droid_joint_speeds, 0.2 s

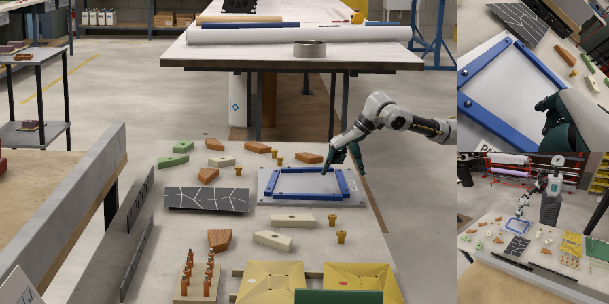R joints 7 45 113 28 -77 30, 473 -424 834, -1 -1 -100, 97 -25 -1, 70, tips 15 -12 123, 15 102 125, 6 44 74, -10 40 66, -21 39 60. Torso joints 283. Base. Camera 1254 1555 1473, -21 -94 -27, -98 21 1

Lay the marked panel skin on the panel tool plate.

[0.92, -0.54, -0.33, -0.40, -1.21, 0.08, 0.32, 0.001, 0.021, 0.005, -0.005, -0.027, 0.007, 0.000, 0.000, 0.000, 0.000, 0.000, 0.000, 0.000, 0.000, 0.000, 0.000, 0.000, 0.000, 0.00]
